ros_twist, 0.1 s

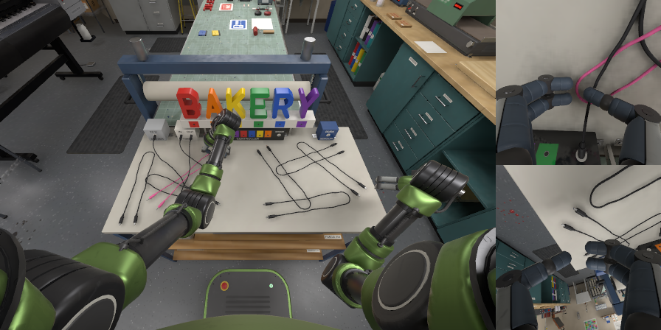R 424 -482 136, 48 12 -87, 10 98 19, 17, tips 0 -17 129, 12 17 131, -12 16 130. L 657 142 7, 2 0 -100, 3 100 0, 12, tips 0 15 127, 12 -15 129, -12 -15 129. Base. Head 0 55. Camera 106 -1 720, 57 0 -82, 0 -100 0

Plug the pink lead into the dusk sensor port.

right_twist: {linear: {x: 0.000, y: 0.000, z: 0.000}, angular: {x: 0.00, y: 0.00, z: 0.00}}
right_gripper: {position: 0.017}
right_thumb: {thumb_x: 0.000, thumb_y: 0.000, thumb_z: 0.000}
right_index: {index_x: 0.000, index_y: 0.000, index_z: 0.000}
right_middle: {middle_x: 0.000, middle_y: 0.000, middle_z: 0.000}
left_twist: {linear: {x: 0.002, y: 0.000, z: -0.012}, angular: {x: 0.00, y: 0.00, z: 0.00}}
left_gripper: {position: 0.007}
left_thumb: {thumb_x: 0.000, thumb_y: -0.053, thumb_z: -0.029}
left_index: {index_x: 0.000, index_y: 0.046, index_z: -0.020}
left_middle: {middle_x: 0.000, middle_y: 0.047, middle_z: -0.019}
cmd_vel: {linear: {x: 0.000, y: 0.000}, angular: {z: 0.00}}
head: {pan: 0.00, tilt: 0.00}
